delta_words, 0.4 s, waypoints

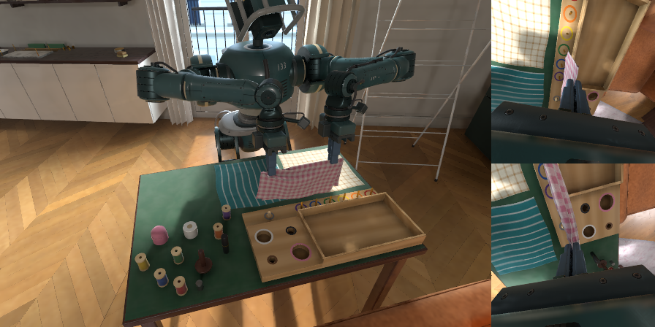R 57 466 580, 3 99 -15, 22 -15 -96, 2. L 235 466 626, 4 99 -16, 22 -16 -96, 2. Base. Camera 666, -2 61 80, 100 3 0

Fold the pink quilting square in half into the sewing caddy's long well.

R right 44 down 5 near 29 tipnear 5 tipright 1 open 1 L right 44 down 4 near 30 tipnear 5 tipright 1 open 1 B500500500
